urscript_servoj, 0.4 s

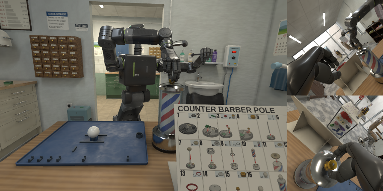R joints 118 20 -106 81 -100 80 -102, 585 -87 337, -1 -1 -100, 95 -30 0, 35, tips 15 21 125, 24 71 125, 6 71 125, -10 41 60, -22 40 55. L joints 47 83 -23 113 134 -39 -41, 443 269 426, 48 -51 -71, -39 60 -70, 16, tips 15 -31 124, 21 -62 125, 4 -62 126, -12 -62 122, -28 -65 109. Torso joints 315. Base. Camera 1103 -502 397, -87 45 -22, 45 89 2
servoj([2.0669, 0.3430, -1.8486, 1.4064, -1.7464, 1.3936, -1.7771]) # right
rq_move(162) # right
set_thumb([0.015, 0.021, 0.125]) # right
set_index([0.024, 0.071, 0.125]) # right
set_middle([0.006, 0.071, 0.125]) # right
set_ring([-0.010, 0.041, 0.060]) # right
set_little([-0.022, 0.040, 0.055]) # right
servoj([0.8166, 1.4570, -0.3955, 1.9657, 2.3344, -0.6848, -0.7187]) # left
rq_move(213) # left
set_thumb([0.015, -0.031, 0.124]) # left
set_index([0.021, -0.062, 0.125]) # left
set_middle([0.004, -0.062, 0.126]) # left
set_ring([-0.012, -0.062, 0.122]) # left
set_little([-0.028, -0.065, 0.109]) # left
set_torso([0.315])
set_base([0.000, 0.000, 0.0000])

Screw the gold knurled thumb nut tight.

servoj([1.9625, 0.5194, -1.7041, 1.4303, -1.5933, 1.1047, -2.5807]) # right
rq_move(191) # right
set_thumb([0.015, 0.027, 0.125]) # right
set_index([0.024, 0.065, 0.126]) # right
set_middle([0.006, 0.067, 0.125]) # right
set_ring([-0.010, 0.040, 0.066]) # right
set_little([-0.021, 0.039, 0.060]) # right
servoj([0.8152, 1.4576, -0.3947, 1.9643, 2.3369, -0.6856, -0.7213]) # left
set_index([0.021, -0.063, 0.126]) # left
set_middle([0.004, -0.063, 0.126]) # left
set_base([0.000, 0.000, -0.0002])
